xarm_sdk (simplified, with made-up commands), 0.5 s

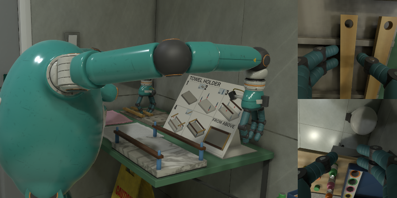R 524 -396 178, 0 0 -100, 87 50 1, 29, tips 0 -24 145, 12 23 146, -12 23 146. L 474 548 30, -1 0 -100, -96 -28 1, 28, tips 0 23 145, 12 -22 147, -12 -22 146. Base. Camera -77 -1309 507, 29 94 -21, 96 -29 3
right.set_servo_cartesian([524.0, -396.4, 178.2, 179.6, -0.1, 119.8])
right.set_gripper_position(198)
right.move_thumb(0.0, -23.8, 145.3)
right.move_index(11.5, 22.7, 146.5)
right.move_middle(-11.5, 22.7, 146.5)
left.set_servo_cartesian([474.3, 548.4, 29.6, 179.4, 0.1, -74.0])
left.set_gripper_position(190)
left.move_thumb(0.0, 23.3, 145.2)
left.move_index(11.5, -21.9, 146.6)
left.move_middle(-11.5, -22.1, 146.2)
base.move(0.0, 0.0, 0.0)

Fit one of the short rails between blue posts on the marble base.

right.set_servo_cartesian([523.9, -396.5, 178.3, 179.6, -0.1, 119.8])
right.set_gripper_position(199)
right.move_index(11.5, 22.9, 146.2)
right.move_middle(-11.5, 22.9, 146.2)
left.set_servo_cartesian([474.2, 548.8, 30.1, 179.5, 0.1, -73.9])
left.set_gripper_position(122)
left.move_thumb(0.0, 17.9, 145.2)
left.move_index(11.5, -15.3, 146.6)
left.move_middle(-11.5, -17.1, 146.2)
base.move(-0.1, 0.2, 0.0)
